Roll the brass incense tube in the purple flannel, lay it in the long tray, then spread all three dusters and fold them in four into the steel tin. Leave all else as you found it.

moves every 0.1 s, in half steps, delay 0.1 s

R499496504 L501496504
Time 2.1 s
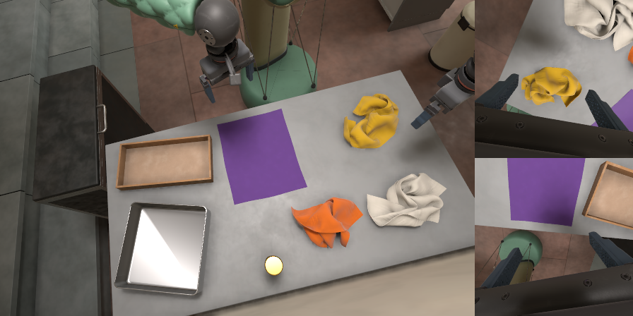C568 R482648357500600500415500447110e377585427 L612657335500600500415500447110e675622443

B500498499
B500493495
B501486489
R496500501 B501479484
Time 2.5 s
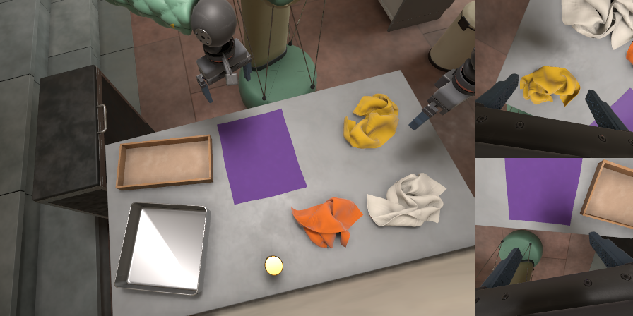C568 R479648356500600500414500448110e375585427 L609657333500600500415500448110e674622442

L494498499 B501472479
B501465474
B501460470
B500457468
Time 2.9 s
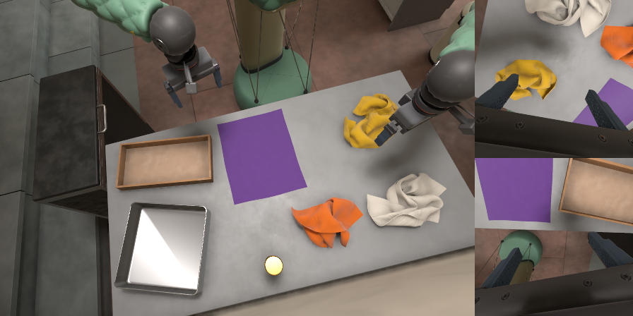C568 R456648353500600500411500454110e360585431 L584657321500600500411500454110e658622427

B500454466
B501452464
B501451463
B501451463
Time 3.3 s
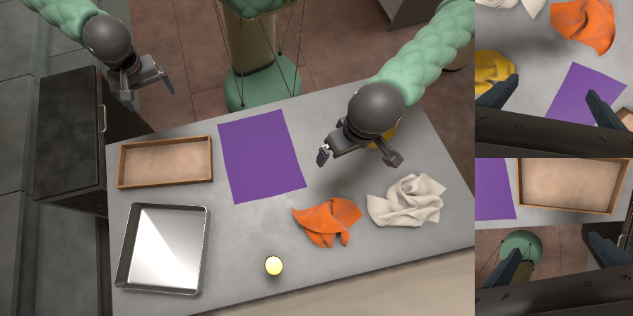C568 R422648352500600500407500463110e335585438 L546657308500600500407500463110e631622406

B500454465
B500456467
B501459469
B501465473
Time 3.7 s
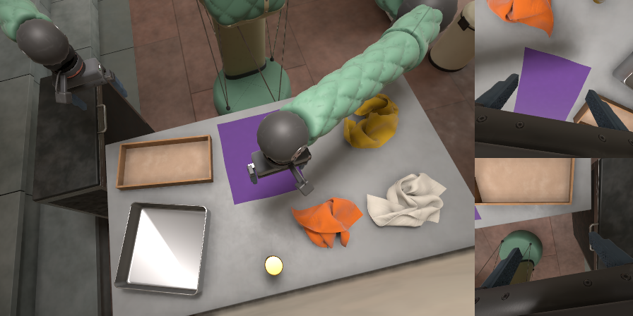C568 R388648354500600500404500473110e309585449 L506657297500600500404500473110e601622386

B501472478
B501478483
B500484488
B500492494
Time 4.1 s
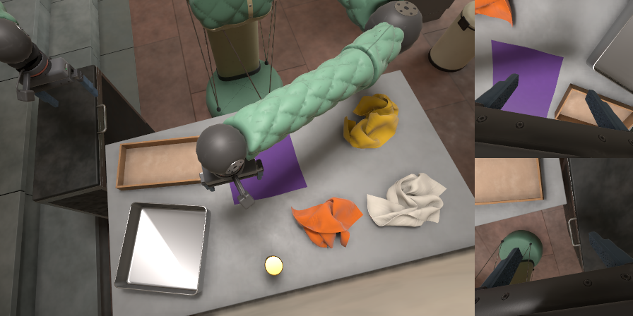C568 R368648357500600500402500479110e293586457 L483657293500600500402500478110e581622375

hold
hold
hold
hold
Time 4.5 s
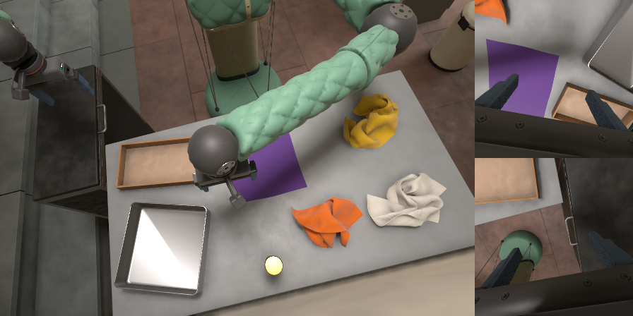C568 R366648357500600500402500479110e291586459 L481657293500600500402500479110e577622373

hold
hold
hold
hold
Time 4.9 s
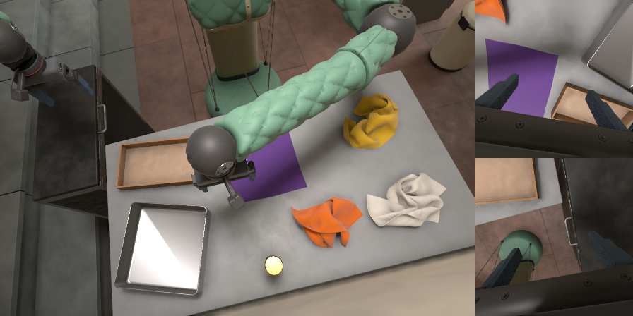C568 R366648357500600500402500479110e291585459 L480657293500600500402500479110e577622373

hold
hold
L512502503492502498500
L524506501482502498495
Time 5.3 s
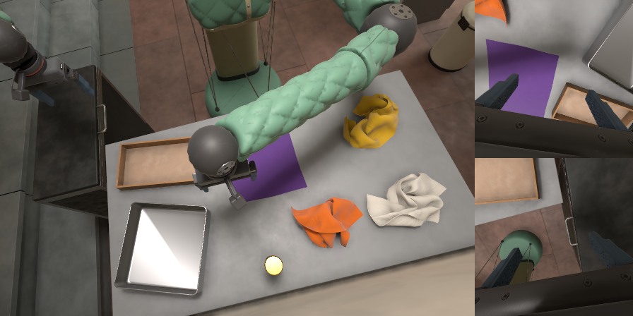C568 R366648357500600500402500479110e291586459 L481657293500600500402500479110e577622373

L539510499474502498500
L544516496468504497496
L545520490466504496500
L538518484466504496497
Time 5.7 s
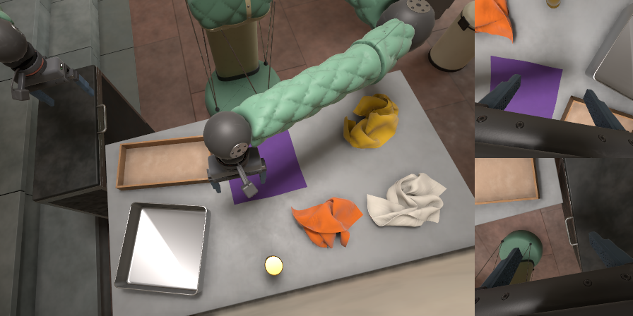C568 R366648357500600500402500479110e291585459 L488661292502598480402499482103e587622377

L536520477464504494500
L532520475464506494497
L529520470464506496500
L530520466464504496497
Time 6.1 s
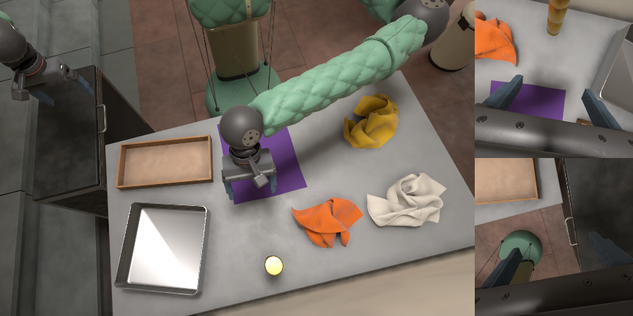C568 R366648357500600500402500479110e291586459 L495665286505589456401498486097e597624381

L526522465466504496500
L523522460466504496497
L520522455464506496500
L518520455464506496497
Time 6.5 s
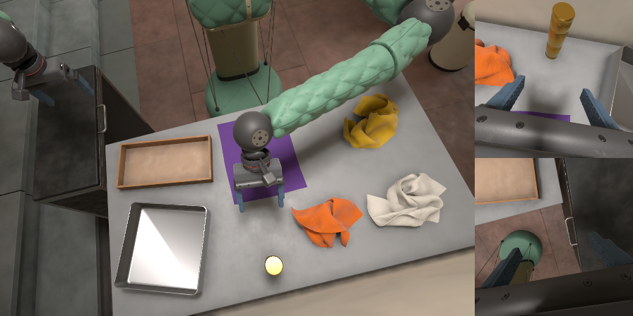C568 R366648357500600500402500479110e291586459 L500671278506576435401498489091e602628384

L519522453464504496500
L517522451464504496497
L514520448464506496500
L513524443464506496495
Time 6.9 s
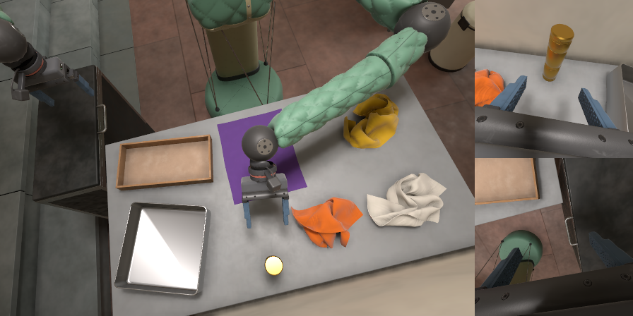C568 R366648357500600500402500479110e291586459 L504676267505556417400499493085e604634385

L511526433470502497500
L507526422476500499500e452526477
L506526419484500498500e443504471
L504522429
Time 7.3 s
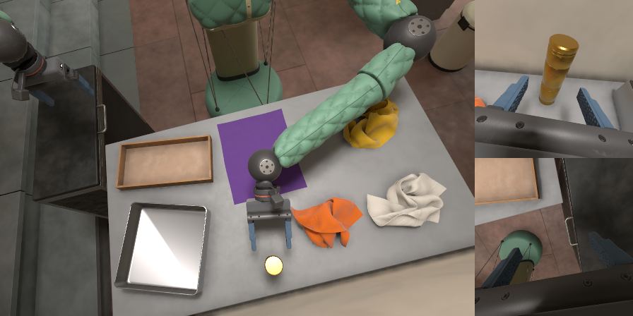C568 R366648357500600500402500479110e291586459 L506682251504539408400500495080e600641384

L506516448
L504510466
L504502484
L501498496
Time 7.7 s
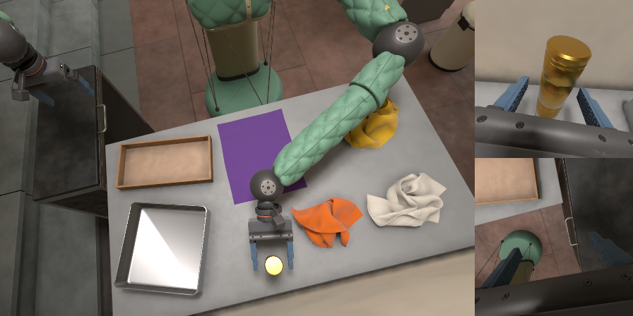C568 R366648357500600500402500479110e291585459 L506686241505537407400500495080e593642380

hold
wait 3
L503494505
L503492505
hold
